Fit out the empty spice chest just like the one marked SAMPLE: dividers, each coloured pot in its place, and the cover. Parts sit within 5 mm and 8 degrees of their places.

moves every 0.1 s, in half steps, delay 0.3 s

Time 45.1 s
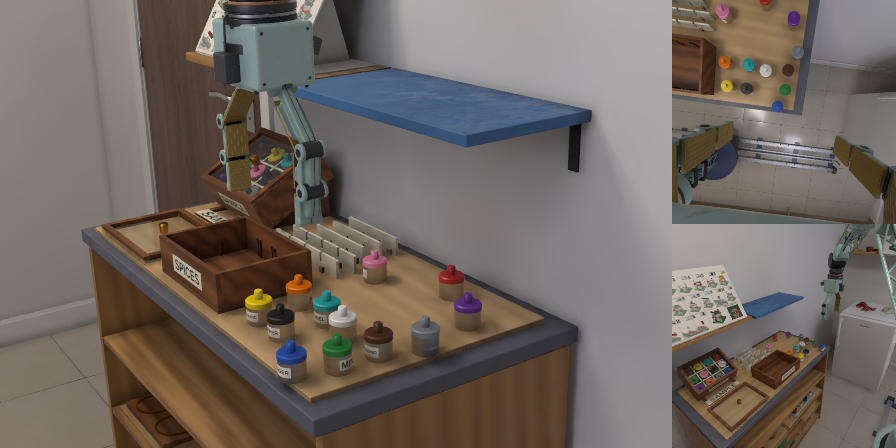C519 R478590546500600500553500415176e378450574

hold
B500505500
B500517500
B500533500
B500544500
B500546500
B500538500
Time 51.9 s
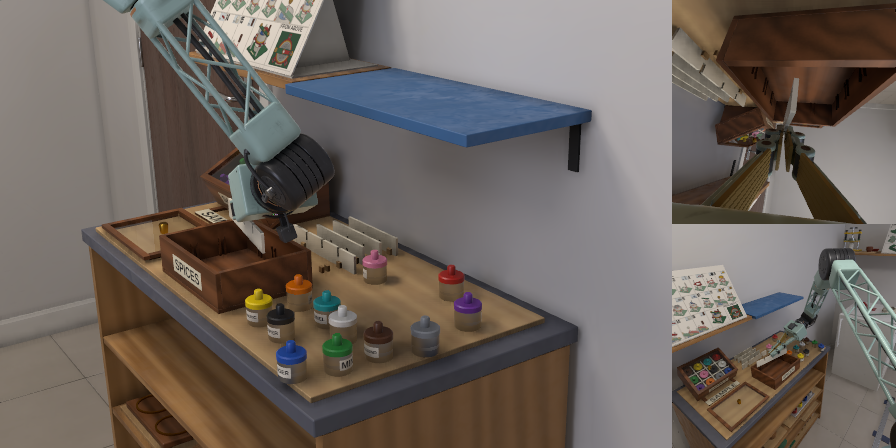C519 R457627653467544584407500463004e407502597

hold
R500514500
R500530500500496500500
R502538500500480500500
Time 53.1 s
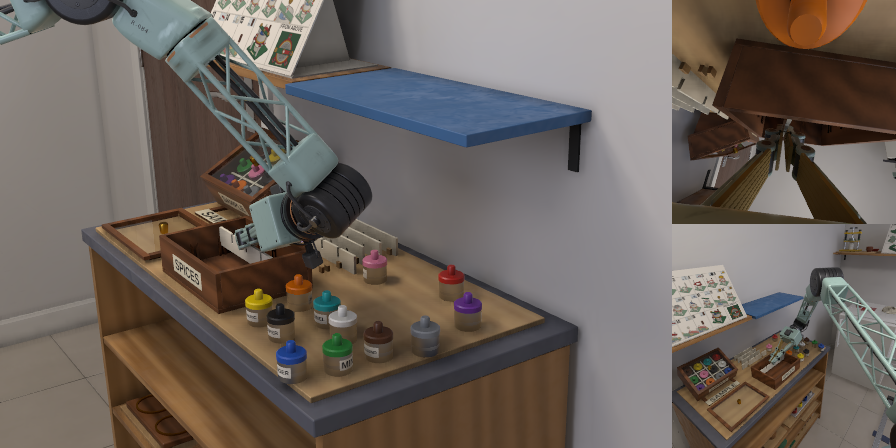C519 R457641653452543576416501446004e414520601

hold
R500500500
hold
hold
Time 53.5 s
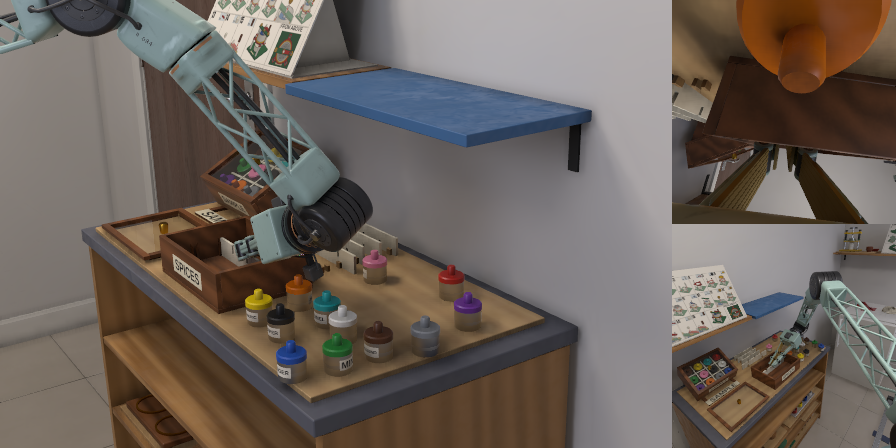C519 R457645653452543576416500446015e416524601

R500480500
R504460502
R523438513502498504500
R549434526507496510500
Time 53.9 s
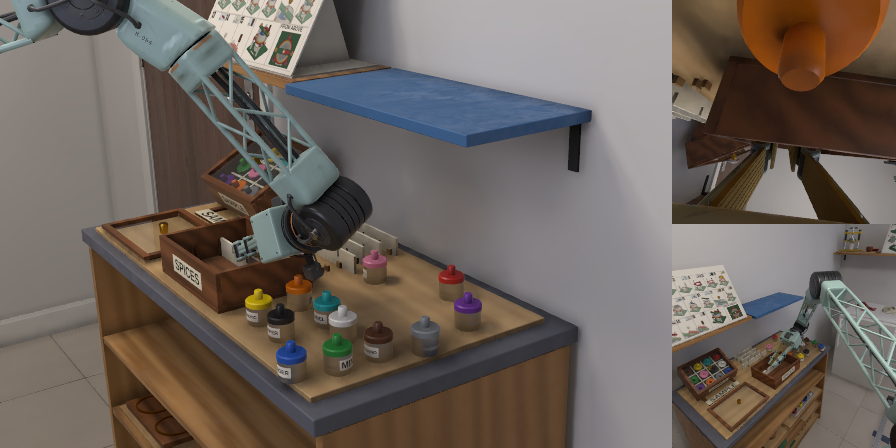C519 R457645653452544576416500446016e416524601

R572456540513498515500
R586484544519504515500
R595514553516506509500
R597536563508506498500
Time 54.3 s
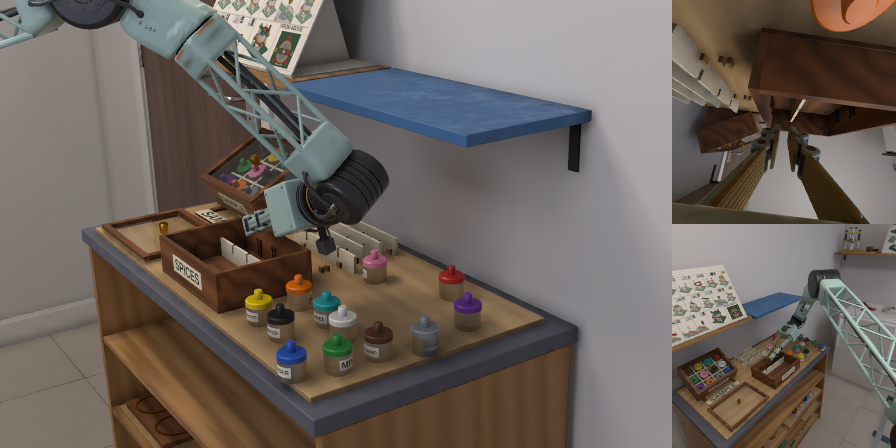C519 R466631658448539576417497445016e417527604

R587546568500506492500
R569548558495504490500
R542536538494504492500
R519524519
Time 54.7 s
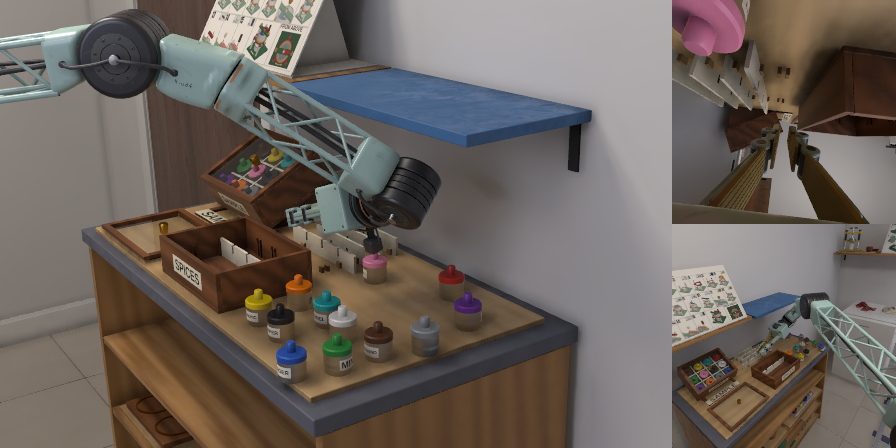C519 R484635668448536577417498445016e422548609

R506512504
hold
hold
hold
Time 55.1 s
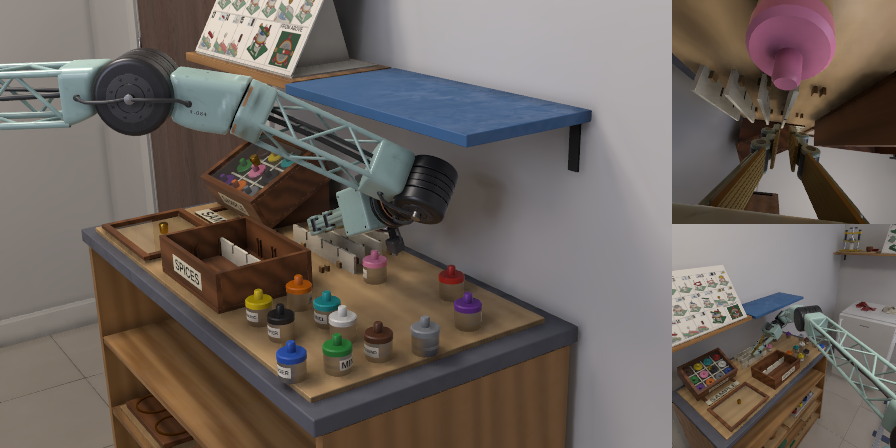C519 R491642675450541576416499445016e424564615

hold
hold
R500514500
R500526500
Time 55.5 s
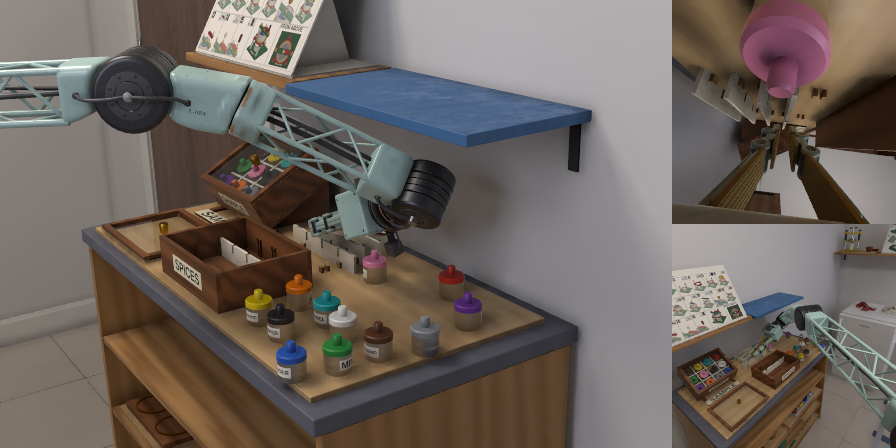C519 R491642675451540577416500446016e424563615

R500528500
R500516500
hold
hold
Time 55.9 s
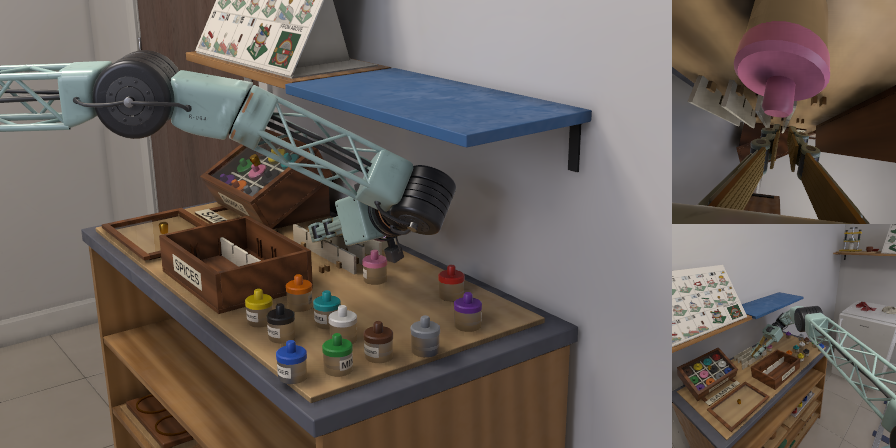C519 R491645675451541577416500446016e424565615

R500500500500500498484
hold
hold
hold
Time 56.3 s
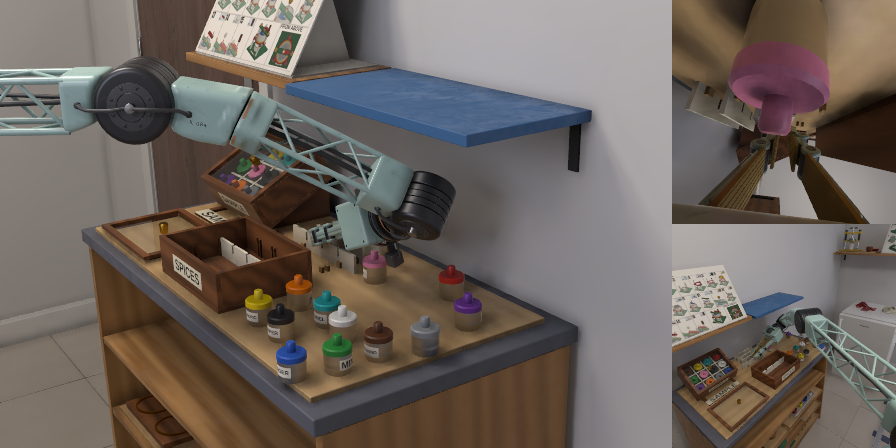C519 R491647675451540577416500446016e424567615

hold
hold
R500498500
R500482500
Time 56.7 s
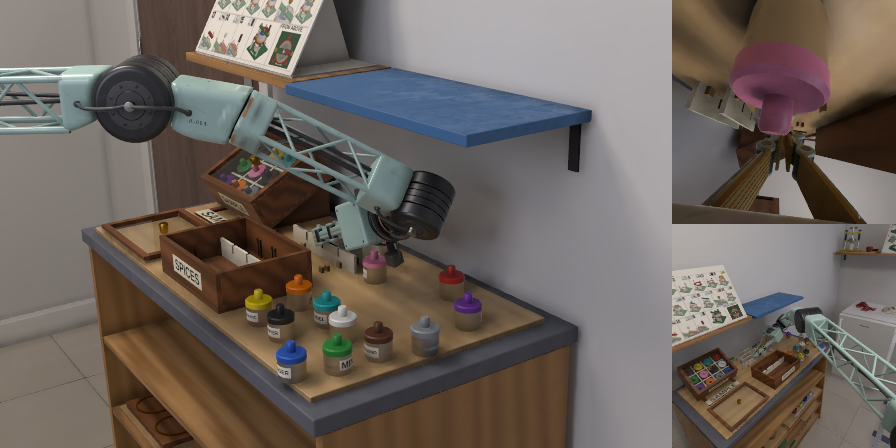C519 R491647675451541577416501446004e424567615

R498464498500500502500
R481452483506502504500
R460448468514504507500
R444436453516504507500
R437430449508502504500
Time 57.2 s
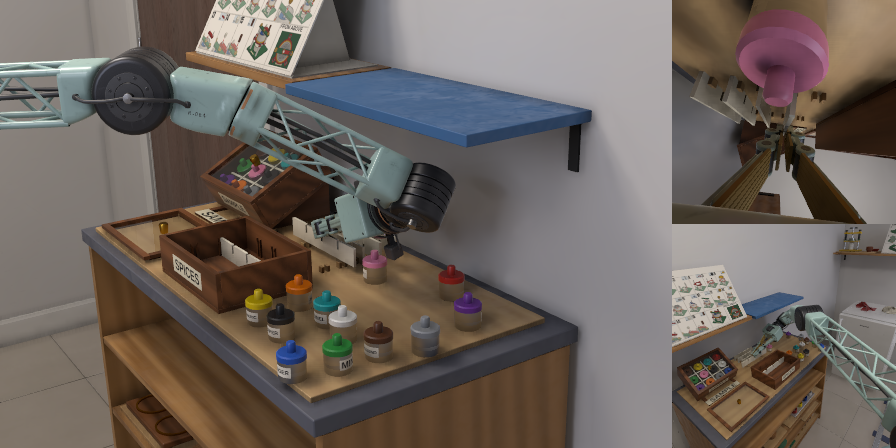C519 R490641674451539578415500447004e423560614

R432434451496498500500
R430442454488496497500
R426454456484496495500
R418466452484500495500
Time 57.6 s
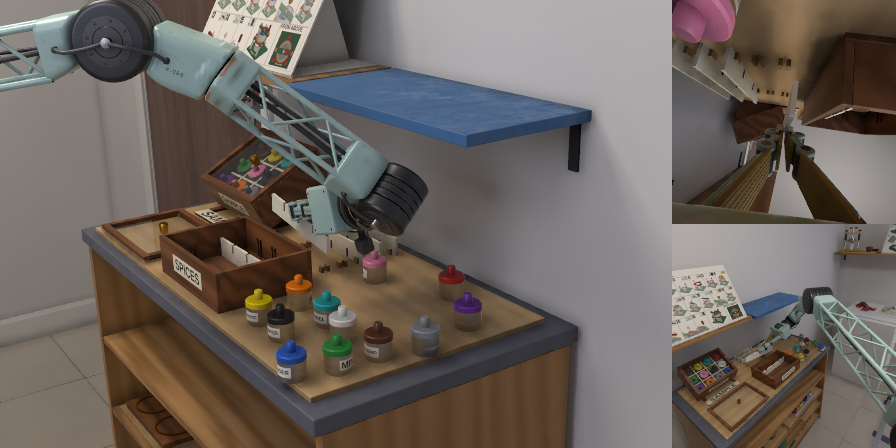C519 R479629665454531584413502451004e421542606

R413482447484506495500
R409502443488510497500
R413518446494510500500
R430526458500508502500
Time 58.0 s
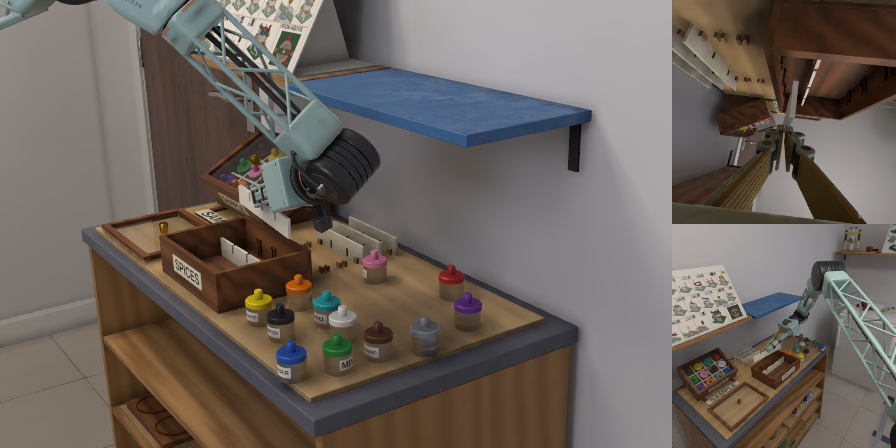C519 R463621656458539582411501454004e412513601

R453526472500504504500
R479522487
R494514496498498502500
hold
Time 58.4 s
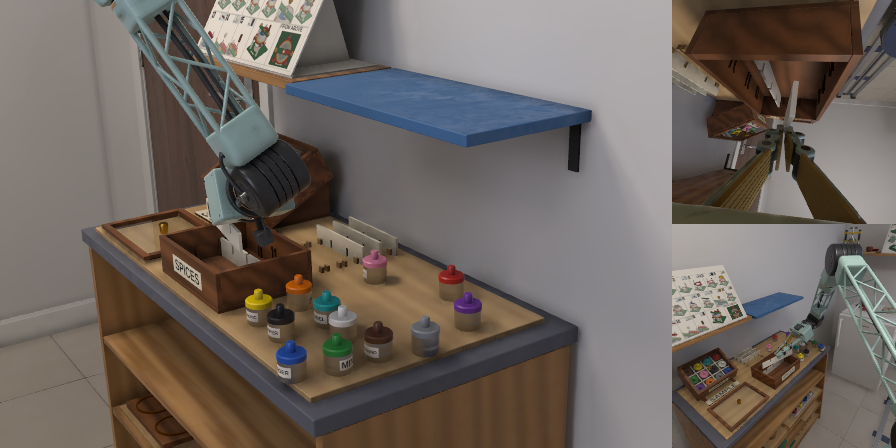C519 R446625646468540586407501464004e403498590

hold
hold
R500516500
R500532500500496500500
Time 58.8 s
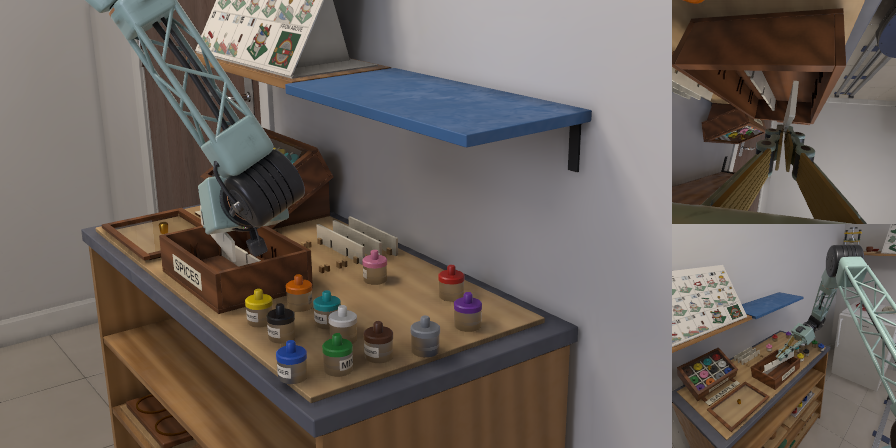C519 R445627645466541585407500463004e403499590

R500538502502478500500
R502536502500462500500
R504538502500470500500
R502540502
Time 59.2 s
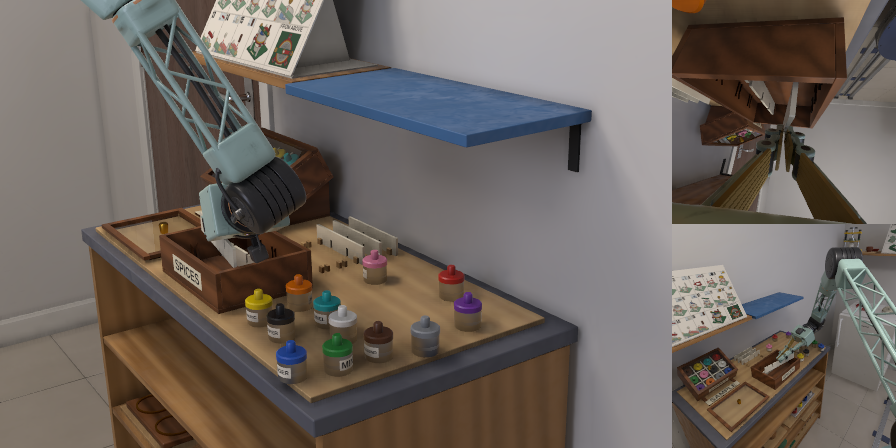C519 R445631645464541584408500461004e404501590

R498542498502500500500
R500542498
R500532498
R500522500498500498510
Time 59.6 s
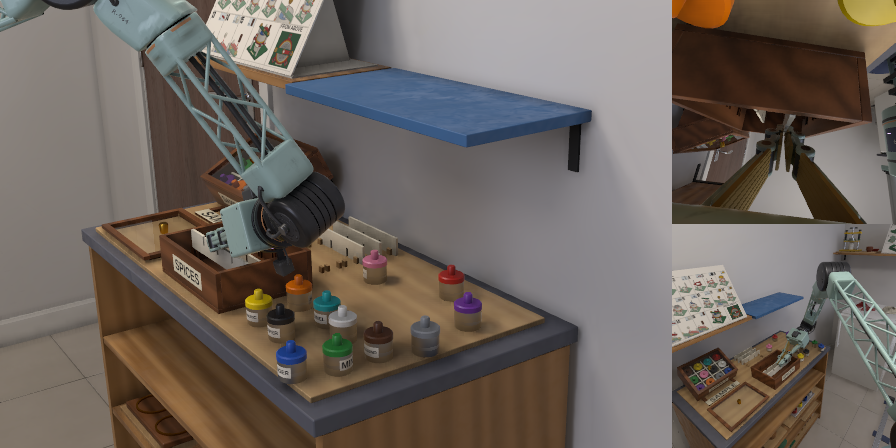C519 R445640645450540577416500446004e412516594

R500512500
hold
hold
hold
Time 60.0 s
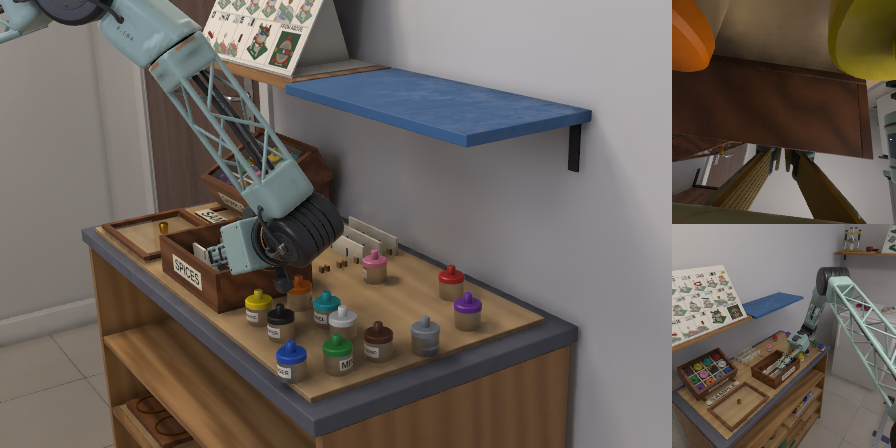C519 R445645645451540577416500446004e413520594

hold
hold
hold
R500480500
R502460502500504500500
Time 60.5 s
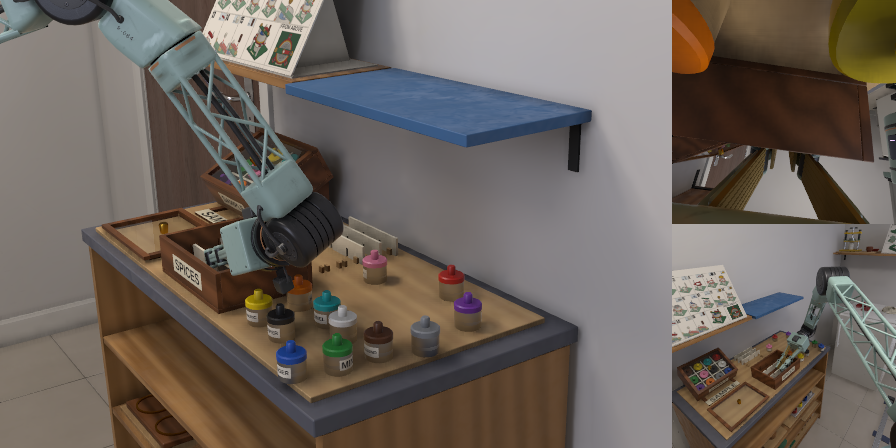C519 R445645645451541577416500446016e413519594

R513446511496518502500
R527446523492536502500
R538448534490550501500
R546456540488556501540
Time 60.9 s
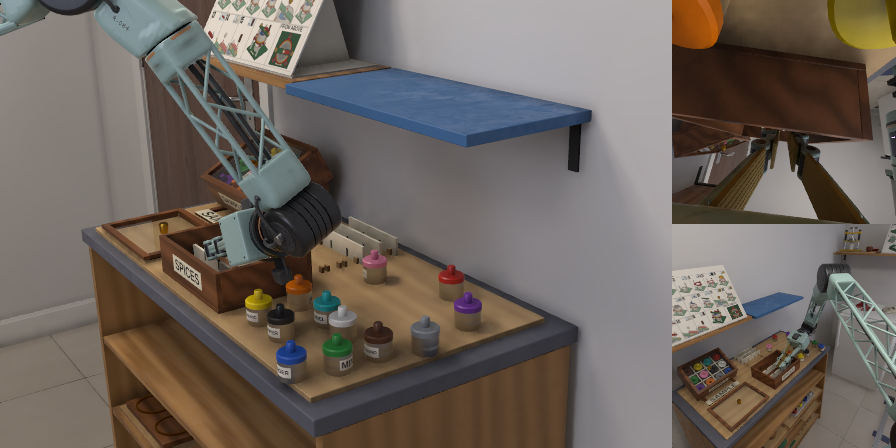C519 R446640646453541578414500448016e412516594

R554470545486560501540
R558482547486562501540
R560494545484562501540
R564504543482560501540
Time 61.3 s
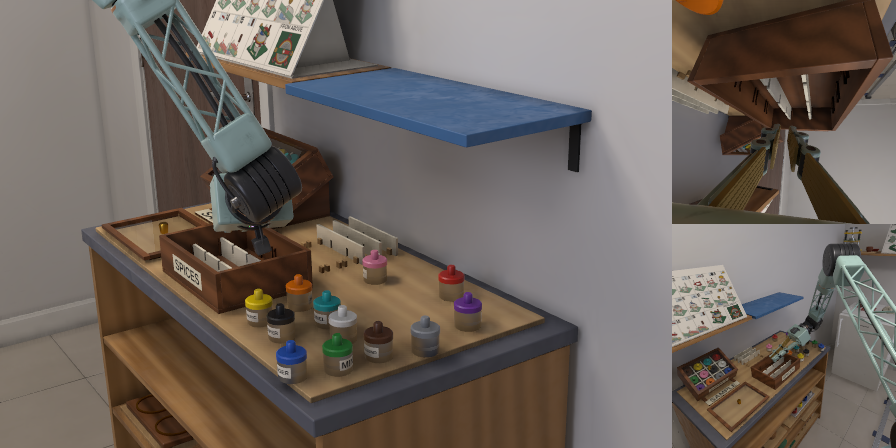C519 R456630655486547587401495486024e401493595

R566512543480560503540
R568522543480560505540
R568530543478560507540
R568536541478560507540
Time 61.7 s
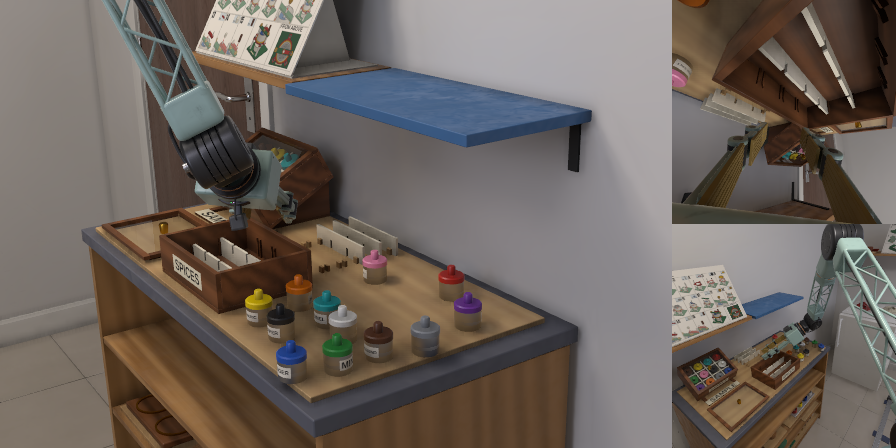C519 R467629663516555582403494524073e396482601

R566538539476558507540
R564542537476556509540
R558540533480550509538
R549536528482542507500
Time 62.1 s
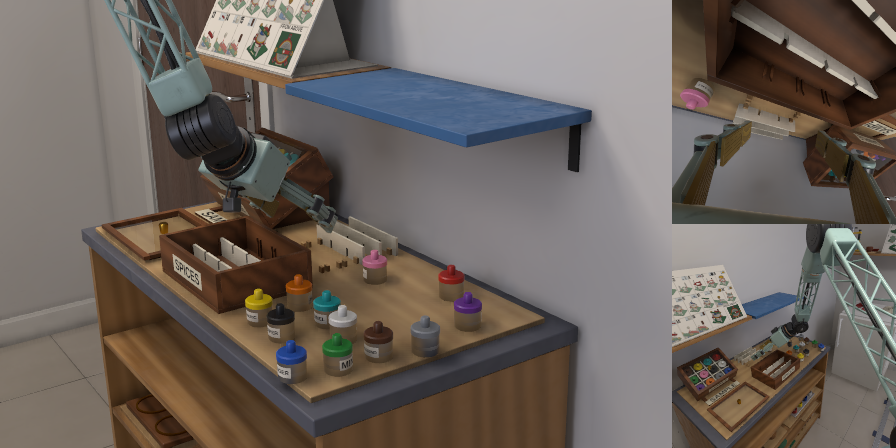C519 R483637672545568558424495565138e392474623

R531528518488526503500
R517516513492512500500
R508506502
hold
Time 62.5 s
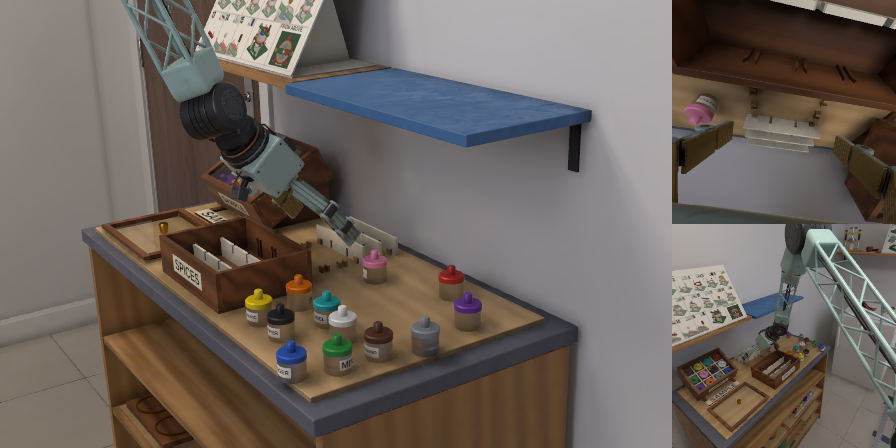C519 R493644678553576537445498583176e392476639

hold
hold
R514518509
R525534515
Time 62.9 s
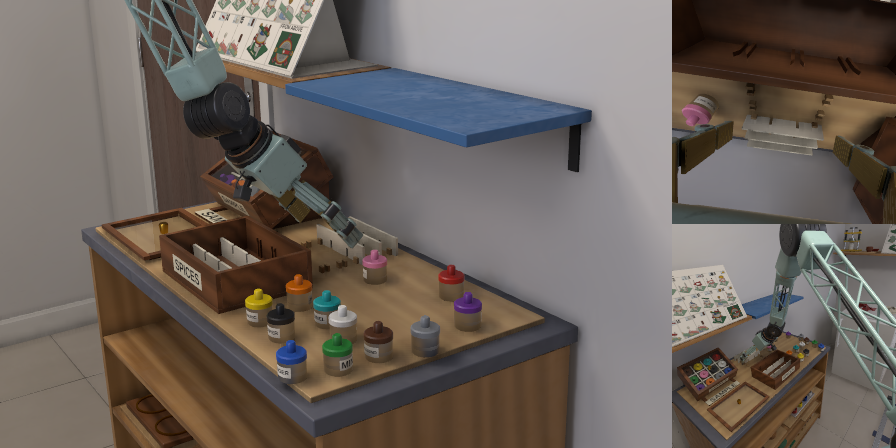C519 R494645678554577535446500584176e392476641

R525536515
R514520509500500500481
R506504504
hold
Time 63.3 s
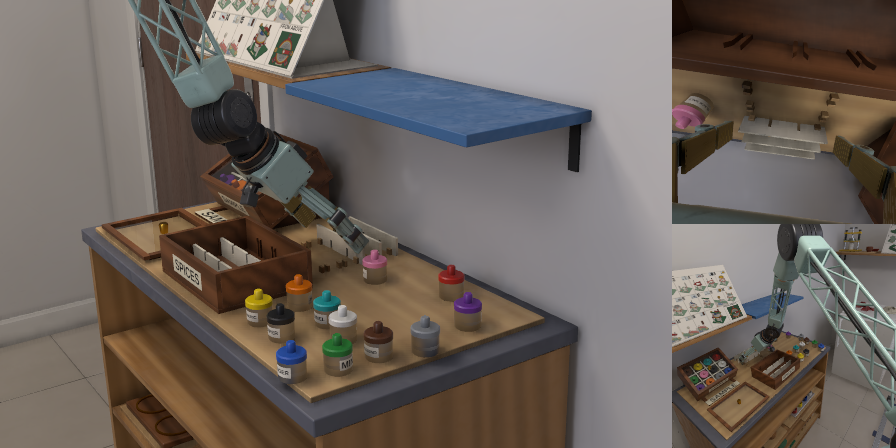C519 R498650681554577534446500584176e396482643

hold
R500500500
hold
R500498500500500500493
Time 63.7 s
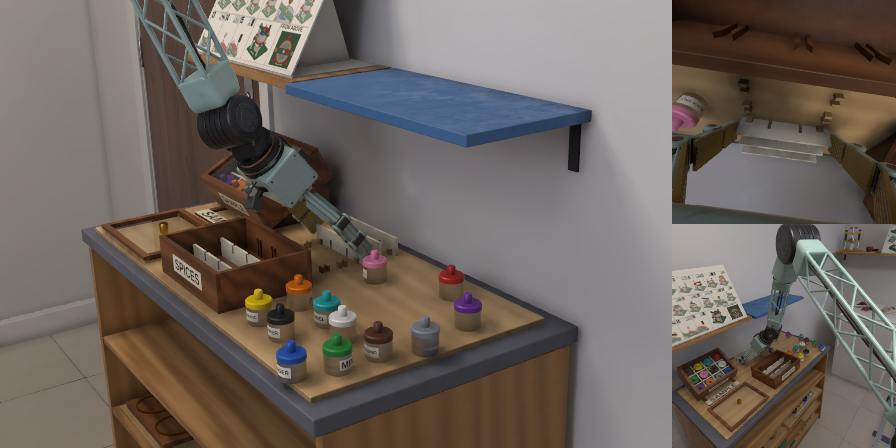C519 R498651681554577534446500584163e396483643

R500482500500500500504
R494466500502498498500
R464452502504484498500
R429448508506468496500
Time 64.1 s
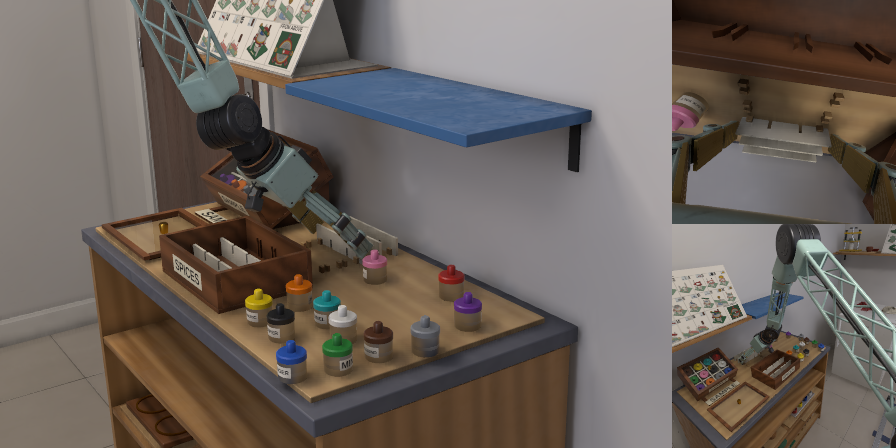C519 R498651681554577534446500584163e396483643

R397452519508456498500
R378462528508450500500
R368476535508448502500
R364482541506448504500
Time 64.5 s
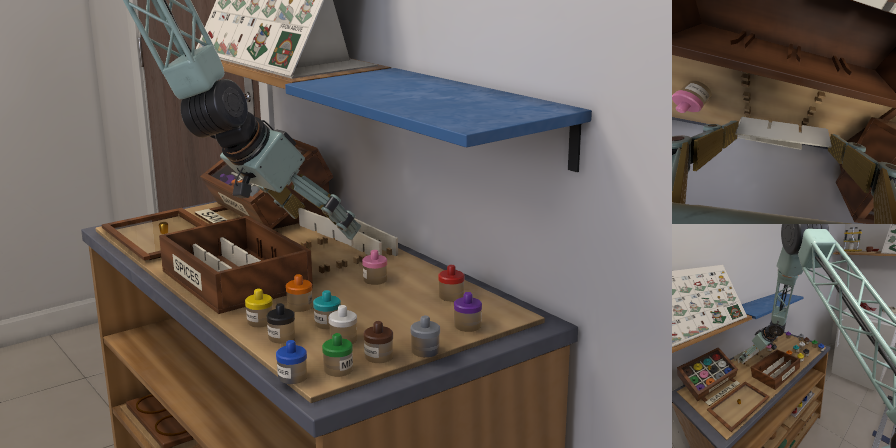C519 R486639683550574545432501573163e390472638

R366492541504450506500
R366498541502450506500
R366506541500452506500
R366512541500452504500
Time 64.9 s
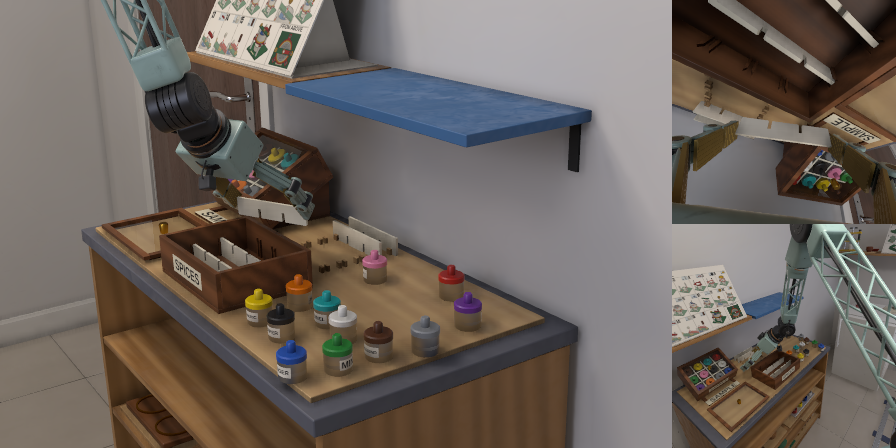C519 R462635690535573559414501550163e386467635

R366520537498452504500
R372526532496454504500
R391534523494462504500
R419538512494470504500
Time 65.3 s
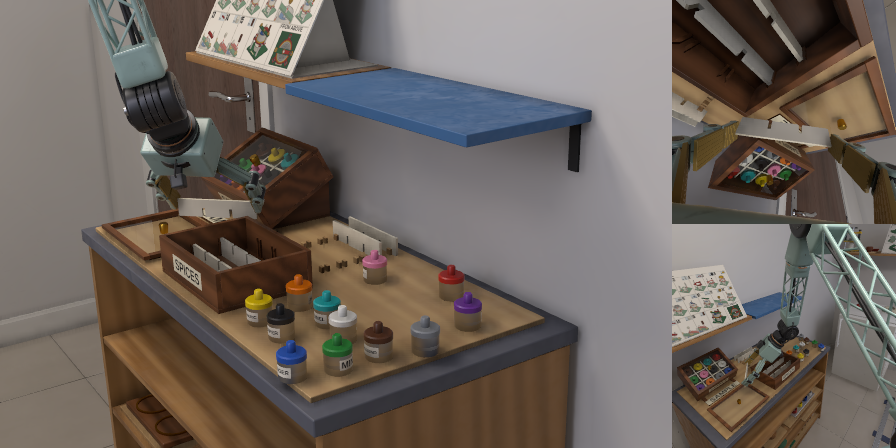C519 R435637698515574566402501521163e382463637

R454540506
R484538503500492502500
R496528500
R500516498500500500513
